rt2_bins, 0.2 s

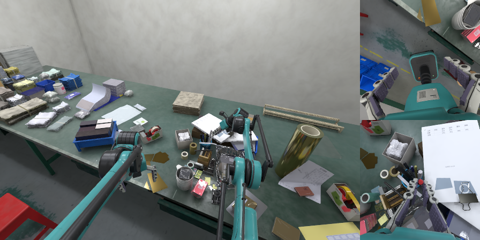R 773 -583 173, 49 24 -84, 9 -97 -22, 12. L 500 -26 278, 0 0 -100, 0 -100 0, 116. Camera 57 -36 922, 75 -30 -59, -37 -93 0

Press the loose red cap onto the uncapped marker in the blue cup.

0 128 129 124 128 128 128 255 128 128 128 128 128 128 0
